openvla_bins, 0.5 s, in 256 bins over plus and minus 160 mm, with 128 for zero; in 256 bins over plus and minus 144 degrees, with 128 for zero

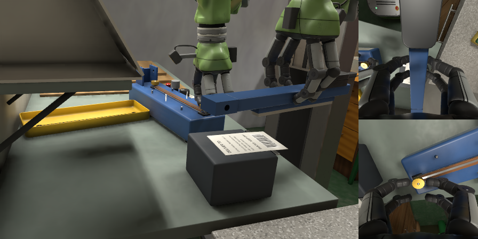R 72 -22 699, 3 93 36, -21 -35 91, 27, tips 18 -22 131, 18 22 131, -18 21 130, -18 -21 131. L 196 -47 535, -5 94 35, 52 32 -79, 29, tips 18 22 146, 18 -23 146, -18 -23 146, -18 22 146. Base. Camera 292, 5 -94 -35

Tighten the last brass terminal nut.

117 124 137 131 76 109 43 128 132 128 128 124 128 128 125 128 128 132 129 128 128 128 128 128 128 29 128 128 128 128 128 128 128 128 128 128 128 128 128 128 128
